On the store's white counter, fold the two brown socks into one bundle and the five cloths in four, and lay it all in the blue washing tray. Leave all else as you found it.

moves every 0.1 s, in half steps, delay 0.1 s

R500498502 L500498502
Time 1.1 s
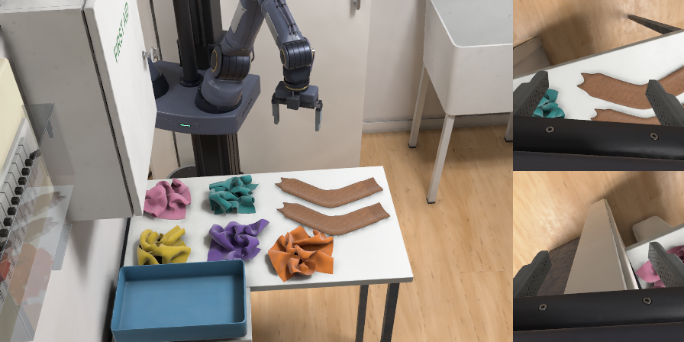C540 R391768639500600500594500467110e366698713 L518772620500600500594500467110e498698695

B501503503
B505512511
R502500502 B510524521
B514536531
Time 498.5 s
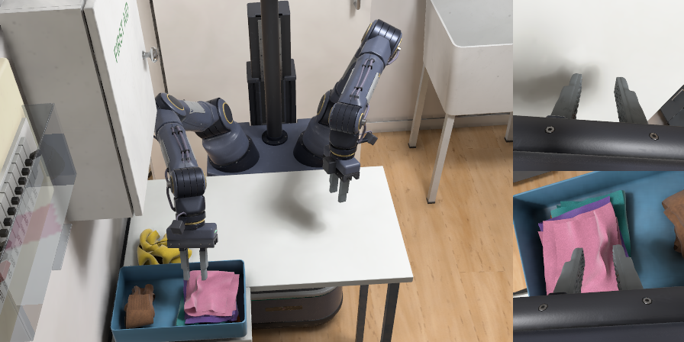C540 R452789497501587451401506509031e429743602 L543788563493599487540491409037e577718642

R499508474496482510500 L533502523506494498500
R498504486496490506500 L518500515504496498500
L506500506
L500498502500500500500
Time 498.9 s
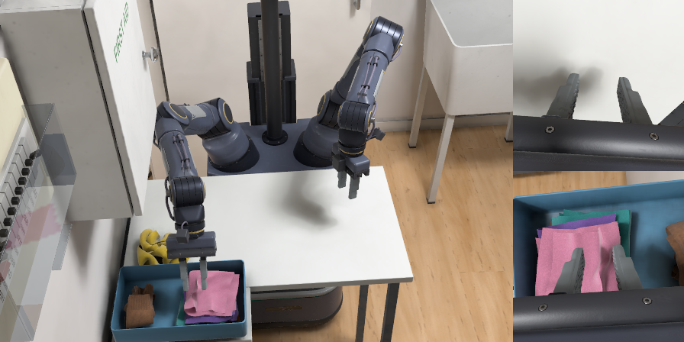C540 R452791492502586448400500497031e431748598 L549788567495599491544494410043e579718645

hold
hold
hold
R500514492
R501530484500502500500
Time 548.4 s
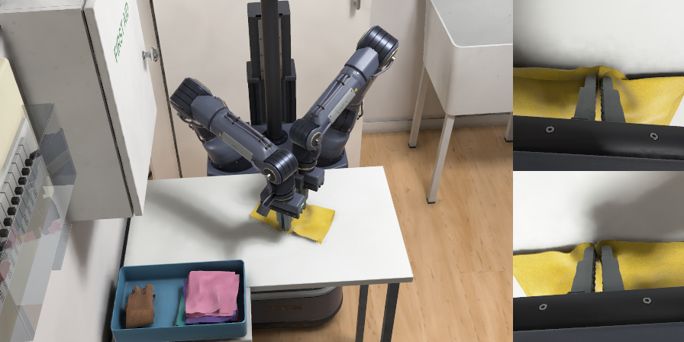C540 R507811558504600506413500550007e448735606 L518811577492599485587500450006e573720635

hold
hold
L500502504502500498500
hold
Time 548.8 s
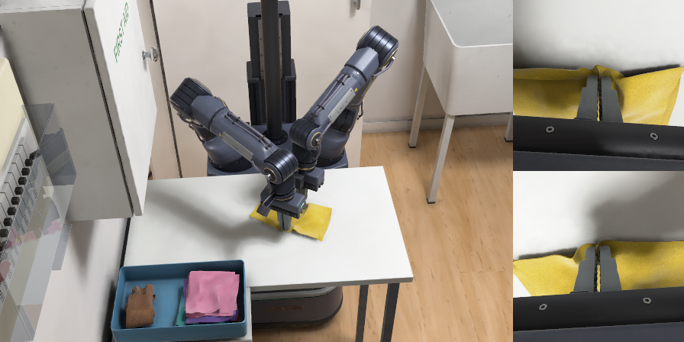C540 R507811558504600506413500550003e448735606 L518811577492599485587500450002e573720635

hold
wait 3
R500490500 L502492504
R500478500 L500480504
R500468502 L500470504
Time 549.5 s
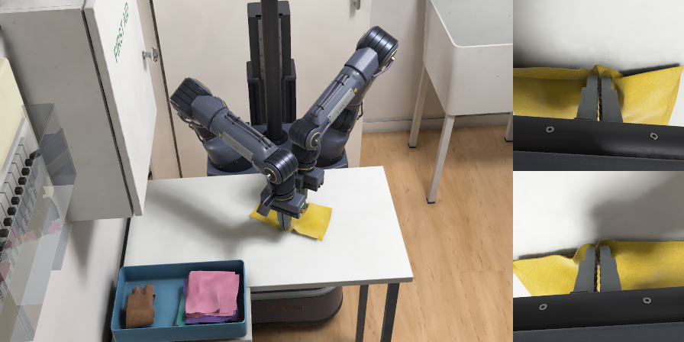C540 R507810558504600506413500550003e449735606 L518810577492599486587500450002e573720635

R498464502 L500466504
R498462500 L500464502
R498460500 L500462502
R498456500498502500500 L500458502500502500500
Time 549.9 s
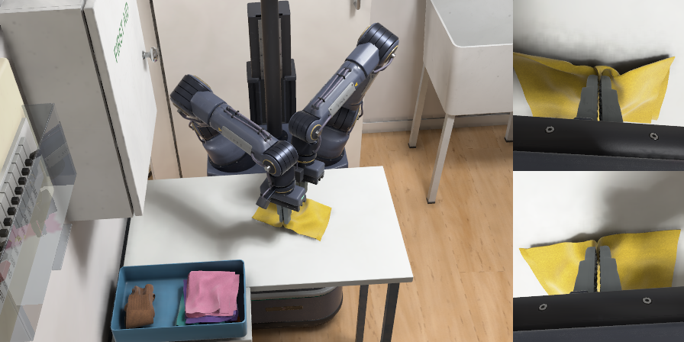C540 R507803558504600506413500550003e449733608 L518803577492599486587500450002e574719638

R498452500498506500500 L502454500500504498500
R496450500498510498500 L504450496498510496500
R494446498498514496500 L504446492498514496500
R492444496496516496500 L504444490498516496500
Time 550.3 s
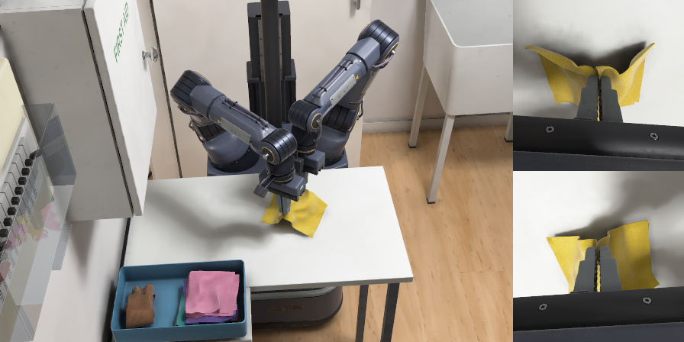C540 R507794558505600505415501553003e449731610 L518794577493599486585498447002e574718641

R492446496496518496500 L504446490496516496500
R492450494496520496500 L504452488496518494500
R492454494496520496500 L503454484496520494500
R490462492494520496500 L501464480494520494500
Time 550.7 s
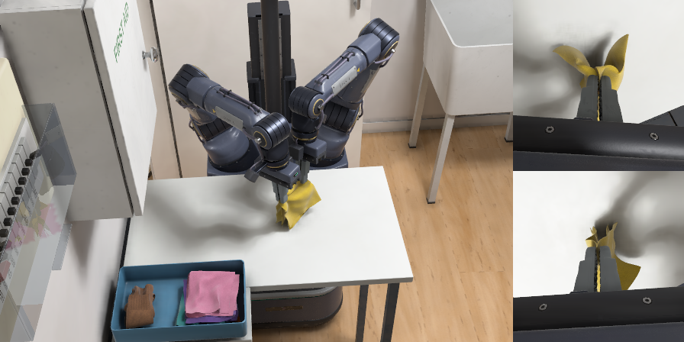C540 R505782556509600502423505564003e448728613 L519782574494599484577494437002e575718642

R490466488492524496500 L501466476492522494500
R489468484488526494500 L501468470490524494500
R487470480486530494500 L501470462488528494500
R487472478484532491500 L499472458484528491500
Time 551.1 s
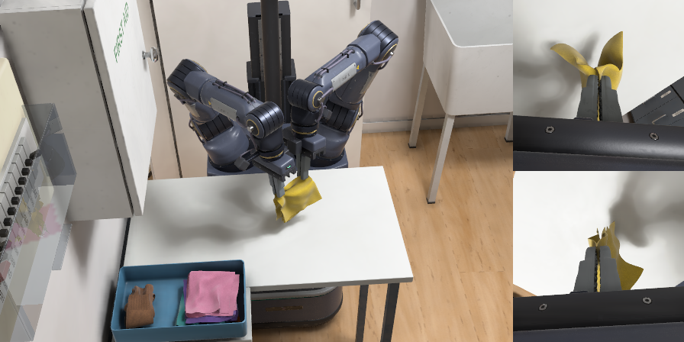C540 R503775553512599495435512575003e446726616 L520775568495598480565488425002e573718639

R489474478484530491500 L499474456484528491500e499510478
R487474478484530489500 L499476456484528491500
R489478478486528490500 L501478458484526491500
R489480482488524492500 L499480466486522492500
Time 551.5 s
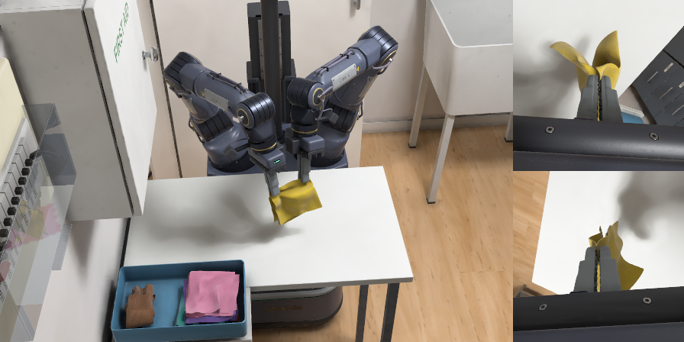C540 R500769548516597480455525586003e444723621 L520770558496596471547476415002e573720635

R490484486490520494500 L501484472490518492500
R494490492494510496500 L501490484494510496500
hold
R500498502
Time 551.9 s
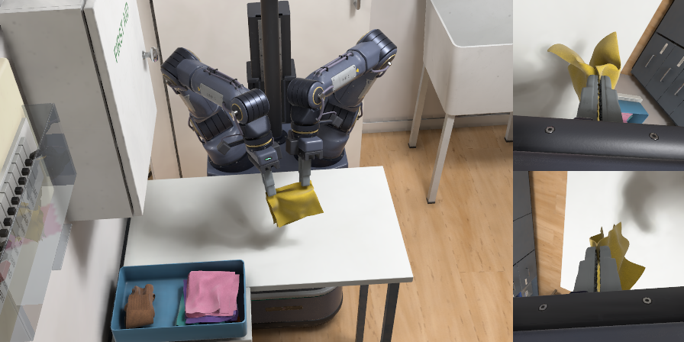C540 R499766544517594472469532589003e442722623 L520766552497593464535468412002e572721633

hold
hold
hold
hold
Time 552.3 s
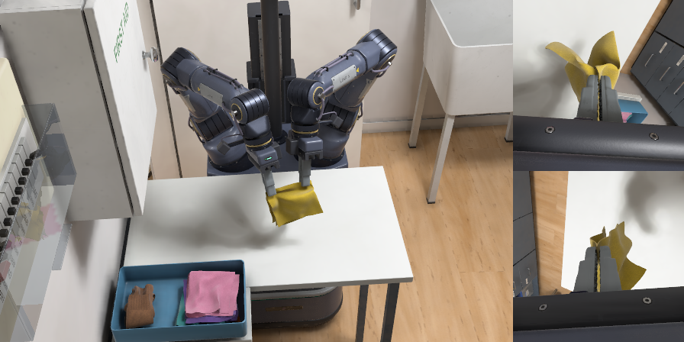C540 R499766544517594472469533589003e442722623 L520766552496593464535467412002e572721633

L502498504
hold
hold
R498498502500502500500
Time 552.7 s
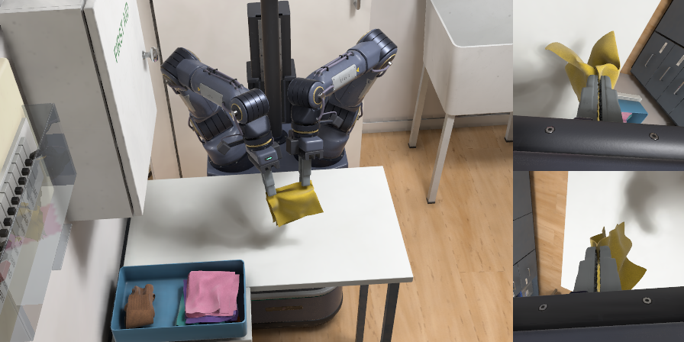C540 R499766545517594472469532589003e442722623 L520766552496593464535467412002e572721633

hold
R490498492494504500500 L492498490494504498500
R475496473484510499500 L477496467486510498500
R457494457476516499500 L462494447478514497500
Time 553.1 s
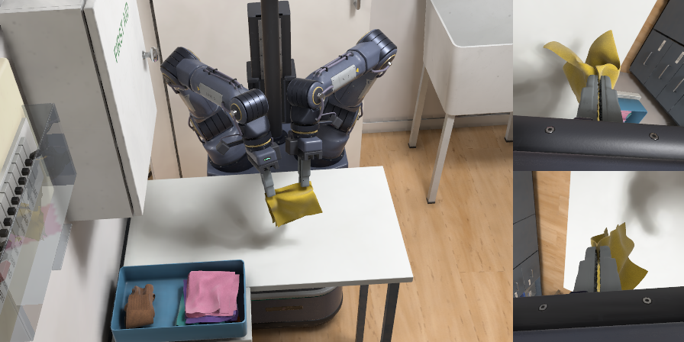C540 R498766543517594469471535589003e442722624 L519766550496592462533465412002e572721633

R448490446472520497500 L454492434472516497500
R444490442468520497500 L448492426466516495500
R442490438466520497500 L447490422464516495500
R442494436466520497500 L445492422466516495500
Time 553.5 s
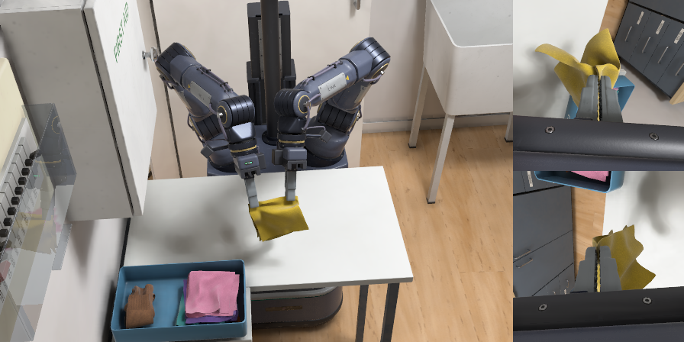C540 R487765531513584448484554583003e438721627 L508765536493583444522447418002e567723626

R444494438468516495500 L449492424468512497500
R446496438470514497500 L448494426468510499500
R448496440472512499500 L450496430470508499500
R450498440472510501500 L452498432472506499500
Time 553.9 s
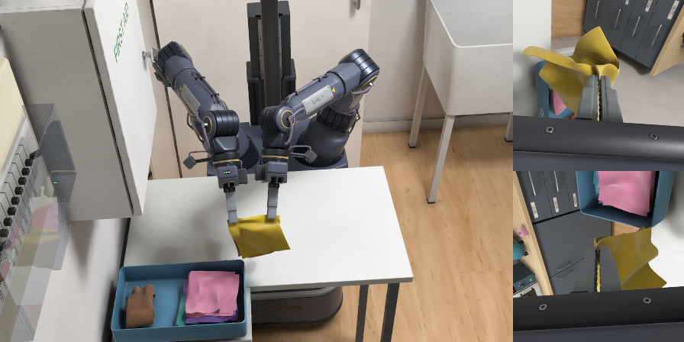C540 R475764517508570429495571570003e436720629 L497764519489569428514429431002e559727619

R452498442474508501500 L452498434474506501500
R452498440474508501500 L452498434474506503500
R452498440476508501500 L454496436474506503500
R454498444478506501500 L456496438476504503500
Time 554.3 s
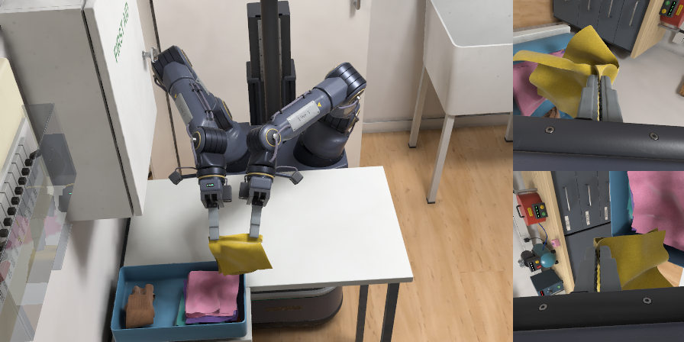C540 R464764504503556417498583556003e435722626 L486764505485555418511418444002e550732612

R460500449480504501500 L462498443480502501500
R464500453482504501500 L466498447480502501500
R467502455484504501500 L468500451482502503500
R469502455486504504500 L470502453482502503500
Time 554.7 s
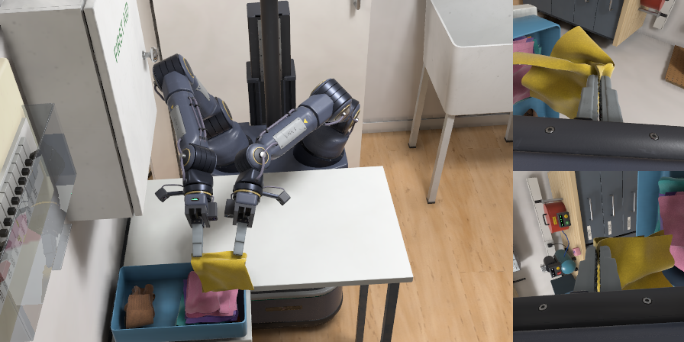C540 R455764492500544410499590544003e436725621 L478765493483542411511411456002e540740605

R469504457488504504500 L471506455484502501500
R473506461488502502500 L475506459486500502500
R477506467490502500500 L479506465488500502500
R485504477492502502500 L487502478490500502500
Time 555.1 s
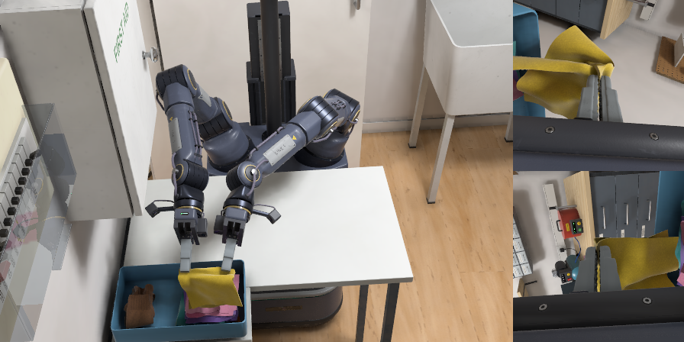C540 R449766483497536407498593536003e438729615 L471766483481533407512407464002e531750600

hold
L504496500
hold
hold
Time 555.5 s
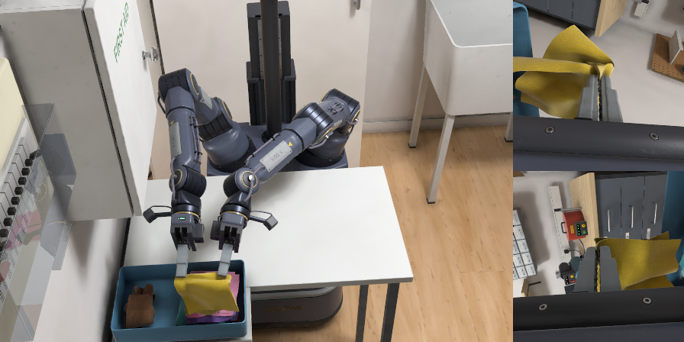C540 R448766481497534406498594534003e440730612 L470767481481530407512406467002e528754599

hold
hold
hold
hold
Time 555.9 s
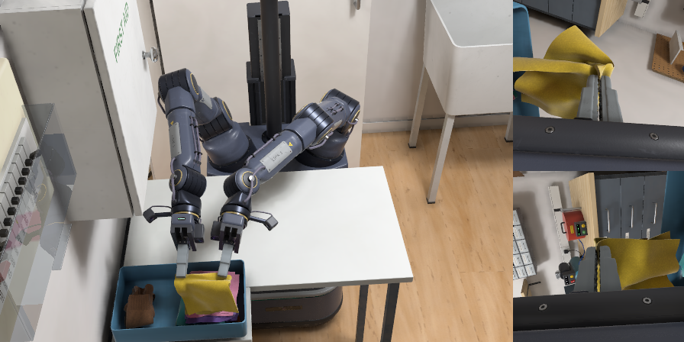C540 R448767481497534406498594534003e440730612 L470767481481530407512406467002e528754599

hold
hold
hold
hold
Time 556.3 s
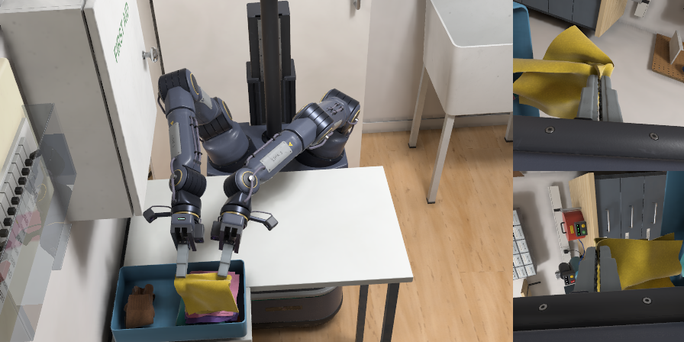C540 R448767481497534406498594534003e440730612 L470767481481530407512406467002e528754599

hold
hold
hold
hold
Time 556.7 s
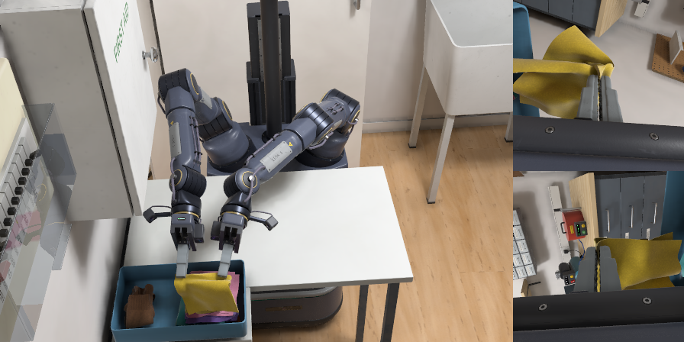C540 R448767481497534406498594534003e440730612 L470767481481530407512406467002e528754599

hold
hold
hold
hold
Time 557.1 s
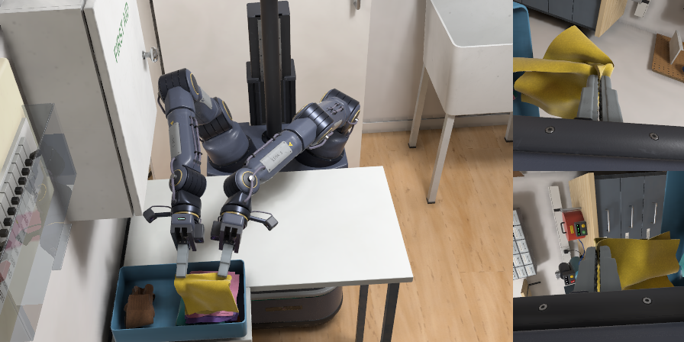C540 R448767481497534406498594534003e440730612 L470767481481530407512406467002e528754599

hold
hold
hold
R516502493 L516504495500502502500
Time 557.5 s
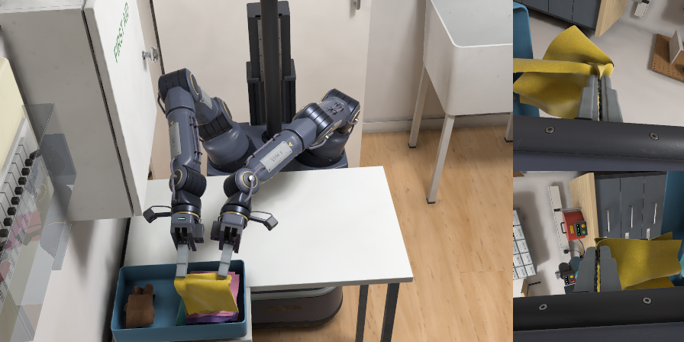C540 R448767481497534406498594534003e440730612 L470767481481530407512406467002e528754599

R531506485 L531512485502504506500
R535510481 L537518481502504506500
R529512485 L530520487502504506500
R514514494500500500500 L516522495502502504500e522512487
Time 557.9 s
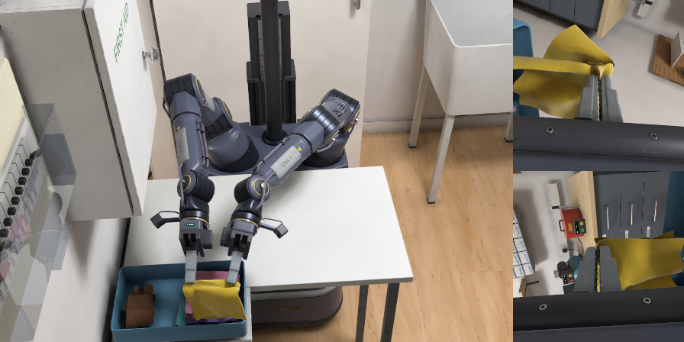C540 R453769477497534406498594534003e443732609 L475770477478531407515407466002e532755597

R506518500502500500500e496510490 L508522500502502502500e514514488
R500520502504500498500e488512490 L502524502504502502500e506512492
R496520504504500498500e488510492 L500520504504502500500
R492512508506500500500e486506496 L494514508506500500500
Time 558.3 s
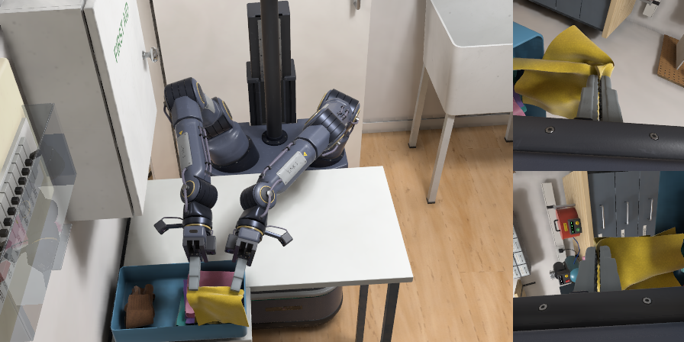C540 R454773476497536407499593536003e444734607 L476775477475532409516408463002e535756595

R486506512506502500500e480504499 L488508512506500500500
R477502517506502500500e474500505 L479504517506500500500
R475504523508500500500e472498509 L477504523508500500500
R475504525510500500500 L477504527510502500500
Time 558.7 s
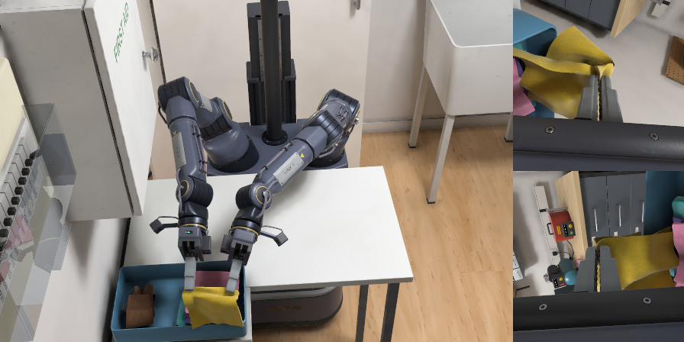C540 R451775479496541409499591541003e440734608 L473777479475537410516410459002e534757595

R475506527510500500500 L479504527512502498500
R479506527512500500500 L481504527512502498500
R481504525510500500500 L483502525510502498500
R489502518506500500500 L491500518
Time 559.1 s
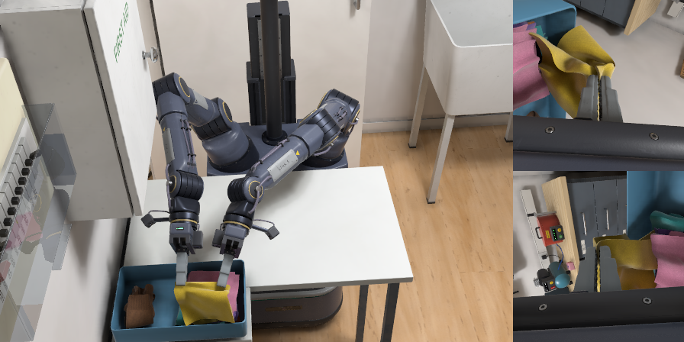C540 R446777484497548412499588548003e434733611 L468779484474544414514414451002e532756596

R498500508
hold
hold
L502498504
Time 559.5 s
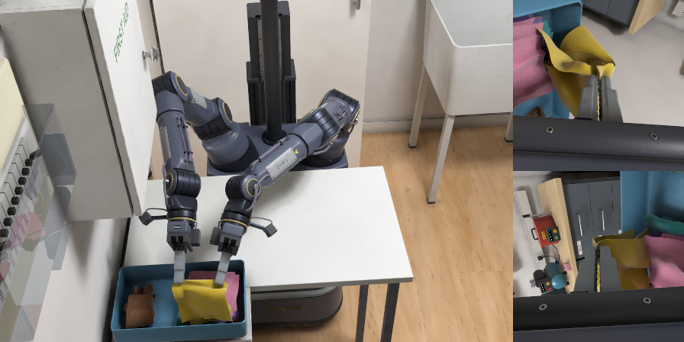C540 R445777485497550413499587550003e432732612 L467779485474546415514415450002e532756596

hold
hold
hold
hold
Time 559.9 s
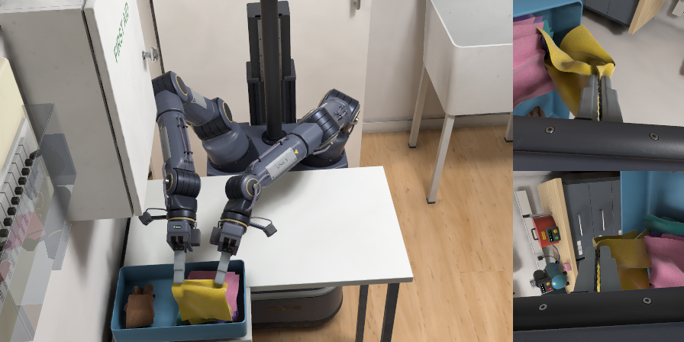C540 R445777485497550413499587550003e432732612 L467779485474546415514415450002e532756597

hold
R499500518506500500500 L501498516506500500500
R497502532510502500500 L501500532510500498500
R497502542514502500500 L499500544514500496500
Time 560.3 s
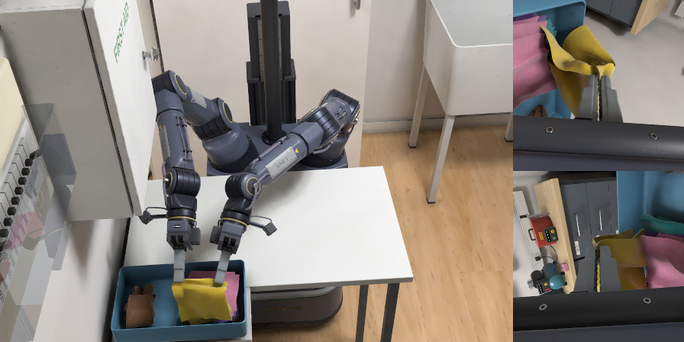C540 R444777487497552415499585552003e431732613 L467779487474548416514416448002e532755597

R501508544516500501500 L500502546516500497500
R499512544518500501500 L501506544518500497500
R501516540518500501500 L503510540518500497500
R501516536516500501500 L501514536516502497500
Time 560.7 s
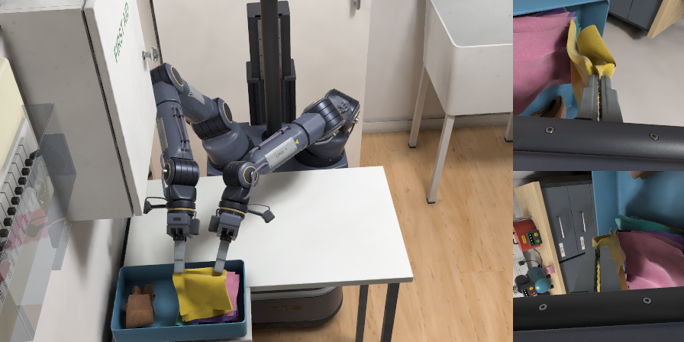C540 R444779496496561421499579561003e429729617 L466780496475558422512422438002e534750599

R501514532514500500500 L503512530514502498500
R501506520510500500500 L503508520
hold
hold
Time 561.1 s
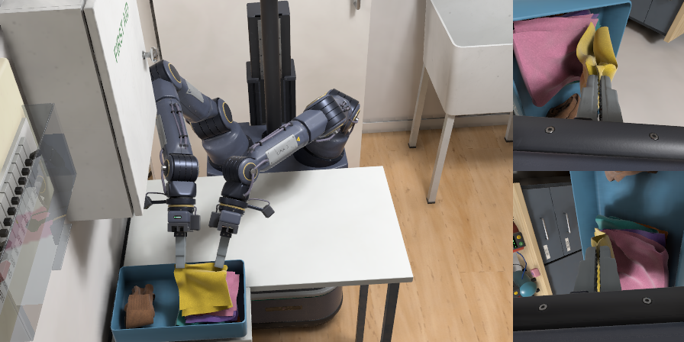C540 R444782501497568427499573568003e428728620 L466782501475564428510427432002e536748600

hold
hold
R504510512508502500500 L504508512510500498500
R505520520516502499500 L505520520518500497500
R505526522520500499500 L507526522520502497500
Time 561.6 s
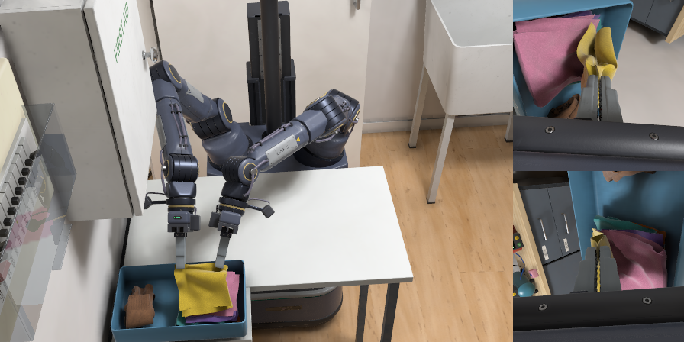C540 R444783502496570428499572570003e428729619 L466783502475566429510429430002e536749600

R505526522522500501500 L509526522520502497500
R507526520520500501500 L509524520518502497500
R509522516516500501500 L509524516516500497500
R506520512514500500500 L508522512516500499500
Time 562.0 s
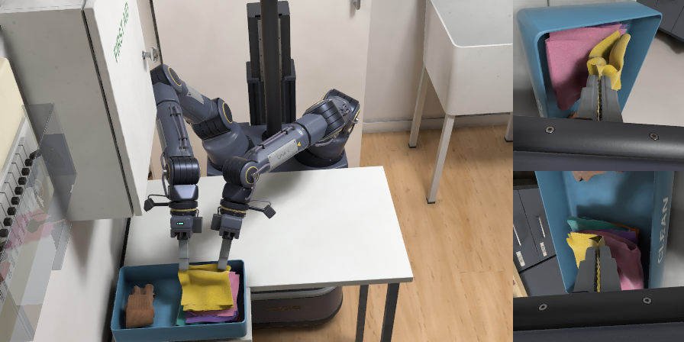C540 R445789506497580440500560580003e428730617 L467789506476576440507440421002e535751598

R506520508514500500500 L508520510514502498500
R506522506514502500500 L508522508514502498500
R504520506512502500500 L506520504512500498500
R502512504508500500500 L504510504
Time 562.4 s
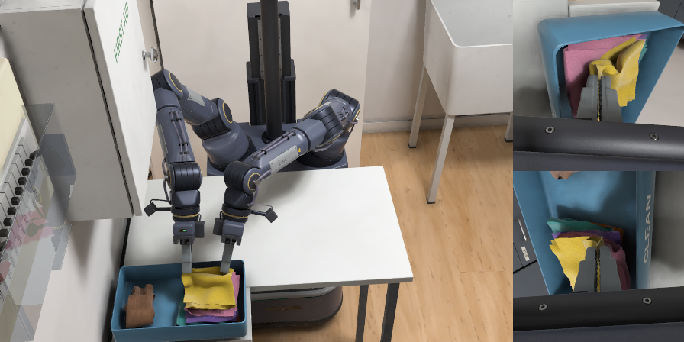C540 R446794508497585448500552585003e429732614 L468794508476583449505449414002e534755597

L502502504502500500500
hold
hold
R502498502500500500510 L502498502500500500510
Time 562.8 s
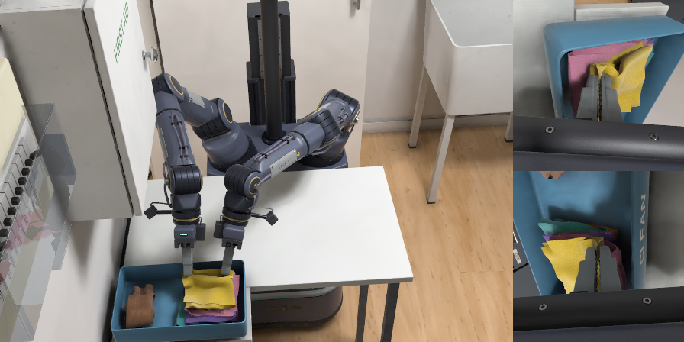C540 R446796508497587451500549587003e429734612 L469796508477584452505452413002e533756596

R502498502500500500504 L502498502500500500505
R500498500500500500507 L502498502500500500508
hold
R502496500500500502511 L504496500500500500512
R502496500
R502494502 L502494502
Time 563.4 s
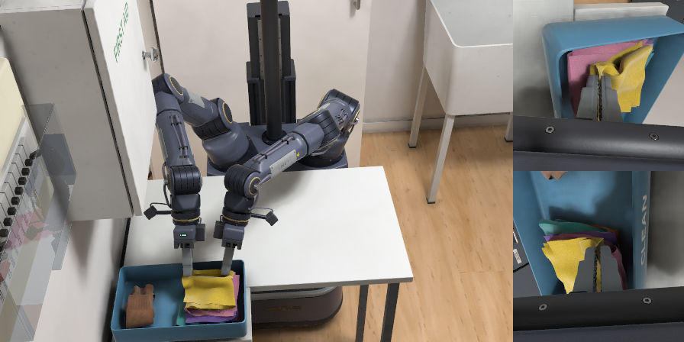C540 R446796508497587451499549587004e429734612 L469796507477584452505452413006e532757596

R502484504498500500500 L502486504498500500500
R506472506494500500506 L504474508494500500506
R508464510490500500500 L508462512490498500500
R510460514488500500500 L512460514488498502500
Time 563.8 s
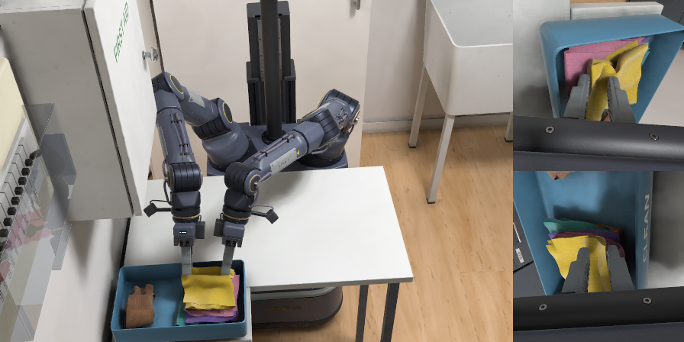C540 R446793508496586450499550586020e429733613 L469793508477584450505450414020e533755597

R513464522490500500500 L517464521488500502500
R519468531490500500506 L525468529490500500506e551458518
R523474541490500502500 L535474541490498500500e559454524
R524482547492500502504 L540482549494498502504
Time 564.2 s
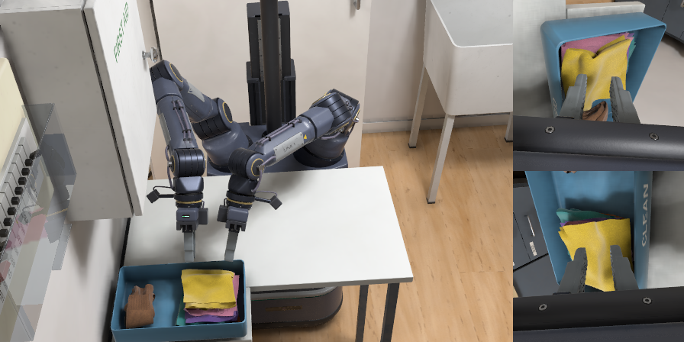C540 R449786512497582443500557582026e429727620 L472786512477579443506443418026e541746600

R524494553502496504500 L552492554502498500500
R522502559510490506500 L564498556512496498500
R522510563518486509500 L574500561522494499500
R520512565524482511506 L578500565528492499506
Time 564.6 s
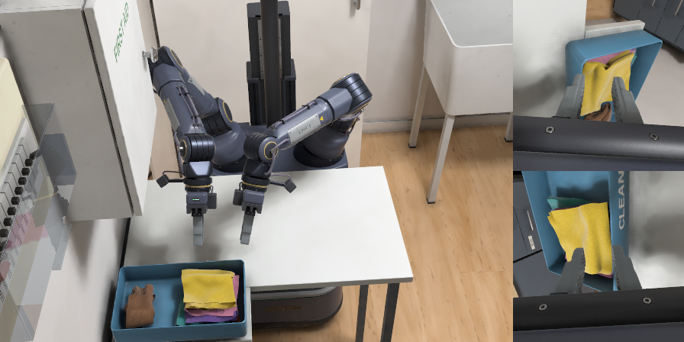C540 R454784523496582443495557582030e428723629 L483784523478579443508443418030e555736608

R520512561524482511500 L572500558528492499500
R514510551520484509500 L558500548526492499500
R509506528512490504500 L535498529516496499500
R502502512 L514498512
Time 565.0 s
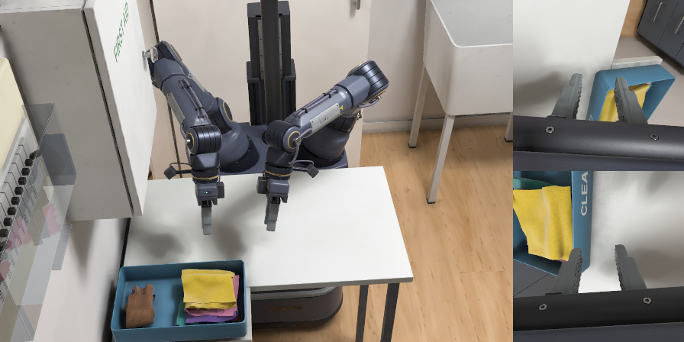C540 R457787535496590456481543588036e428721632 L498784534482589458513459410036e565732613

hold
hold
hold
hold
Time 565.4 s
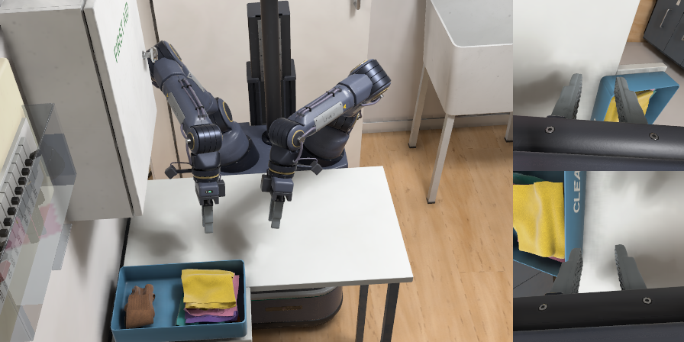C540 R458787536496591458479541589036e428721632 L499784536482590460513462408036e566732614

hold
L502498500
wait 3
R505494518502502500508 L517494521504500498508
R509490536506504498518 L533490537506502496518
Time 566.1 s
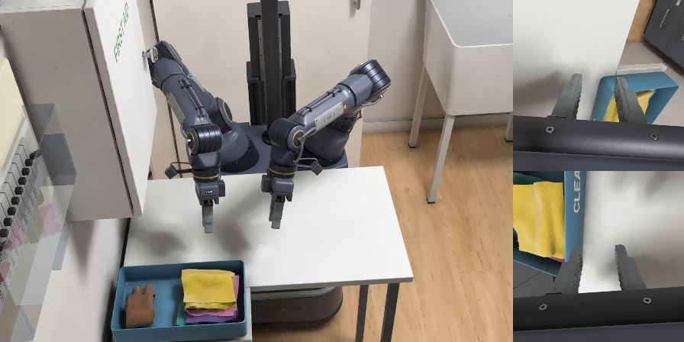C540 R458787536496591458479541589036e428721632 L500784535482590460513462408036e566732614

R512486548508504498500 L544486548506502494500
R512486554508504496529 L550486552508502492520
R514488559510506496500 L554484558510502492500
R514486561510506496522 L556484562512502492510
